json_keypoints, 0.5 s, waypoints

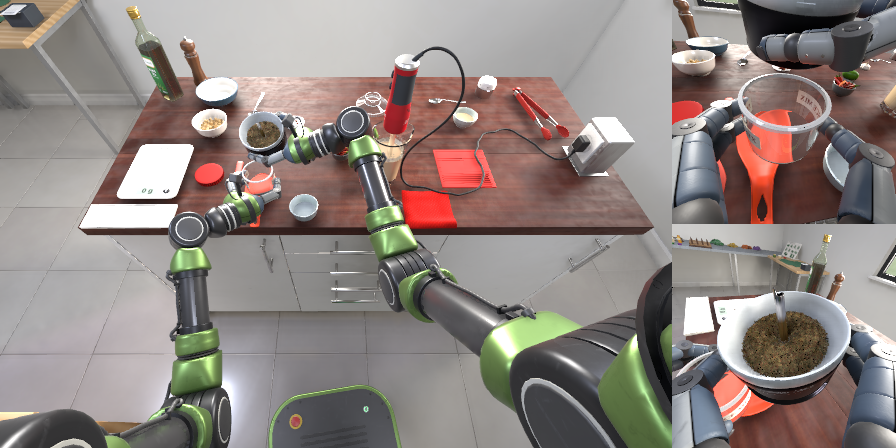R 726 74 179, 62 75 -24, 79 -57 24, 98, tips 0 -57 145, 12 59 146, -12 58 146. L 659 102 103, 91 -30 -29, -31 -95 0, 68, tips 0 42 145, 12 -43 146, -12 -43 147. Base. Head -9 56. Camera 106 -10 696, 55 -8 -83, -15 -99 0
{"right": {"points": [652.4, -16.1, 207.2, 679.8, 107.6, 164.4, 772.8, 40.4, 193.3], "thumb": [0.0, -57.1, 145.1], "index": [11.5, 58.8, 146.3], "middle": [-11.5, 57.8, 146.4]}, "left": {"points": [549.3, 137.9, 137.6, 644.9, 60.4, 103.4, 672.2, 144.0, 103.2], "thumb": [0.0, 41.8, 144.7], "index": [11.5, -43.1, 146.3], "middle": [-11.5, -43.4, 146.6]}, "base": [0.0, 0.0, 0.000], "head": [-0.149, 0.979]}

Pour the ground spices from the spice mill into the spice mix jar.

{"right": {"points": [647.2, -15.7, 199.2, 695.1, 98.5, 157.3, 761.4, 45.4, 217.1], "thumb": [0.0, -26.7, 145.0], "index": [11.5, 34.1, 146.5], "middle": [-11.5, 34.2, 146.6]}, "left": {"points": [549.2, 138.0, 137.5, 647.2, 67.6, 103.2, 669.8, 137.0, 103.1], "thumb": [0.0, 14.6, 138.9], "index": [11.5, -19.2, 143.2], "middle": [-11.5, -20.5, 143.6]}, "base": [0.2, -0.1, 0.000], "head": [-0.144, 0.980]}
